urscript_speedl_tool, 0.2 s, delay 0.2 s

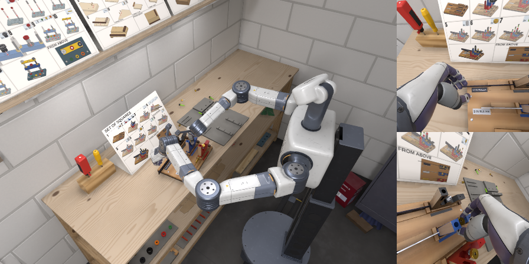R -48 1161 1117, 0 100 0, -24 0 97, 7, tips 14 31 124, 15 63 125, 7 43 68, -9 40 60, -21 40 54. L -186 1106 949, 27 91 32, 96 -24 -11, 18, tips 15 -31 124, 21 -64 125, 4 -63 125, -12 -64 122, -27 -66 110. Base. Camera 1253, 0 70 72, 100 1 0

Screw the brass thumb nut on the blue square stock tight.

speedl(in_tool([0.000, 0.001, 0.002, -0.01, 0.00, -2.17]), a=5) # right
rq_move(225) # right
set_thumb([0.006, -0.007, 0.000]) # right
set_index([0.000, 0.000, 0.000]) # right
set_middle([0.000, 0.000, 0.011]) # right
set_ring([0.000, 0.000, 0.010]) # right
set_little([0.000, 0.000, 0.000]) # right
speedl(in_tool([0.000, 0.000, 0.000, 0.00, 0.00, 0.00]), a=5) # left
rq_move(206) # left
set_thumb([0.000, 0.000, 0.000]) # left
set_index([0.000, 0.000, 0.000]) # left
set_middle([0.000, 0.000, 0.000]) # left
set_ring([0.000, 0.000, 0.000]) # left
set_little([0.000, 0.000, 0.000]) # left
set_base([0.000, 0.000, 0.00])
